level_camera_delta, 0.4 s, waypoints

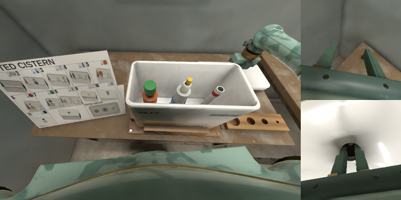R 472 452 415, 0 100 0, 100 0 -3, 17. L -530 131 372, -43 57 70, 85 1 52, 56. Base. Camera 502, 0 88 47, 100 0 0

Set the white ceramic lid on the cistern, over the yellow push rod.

R494395496501500500513 L498500497500500500500 B500500500
